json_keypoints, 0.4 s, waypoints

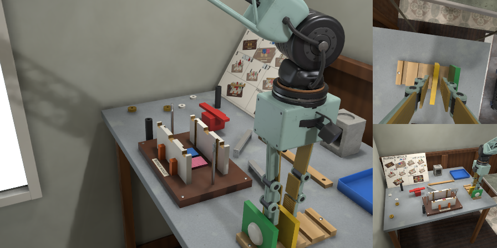R 998 -273 89, 0 0 -100, -100 -1 0, 32. Base. Camera 580 -729 571, 37 81 -45, 91 -41 0
{"arm": {"points": [998.0, -273.2, 208.7, 1023.7, -273.0, 88.7, 971.8, -273.5, 88.8]}, "base": [0.0, 0.0, 0.000]}

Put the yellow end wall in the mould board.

{"arm": {"points": [998.0, -273.2, 208.1, 1008.3, -273.1, 88.1, 987.3, -273.3, 88.1]}}
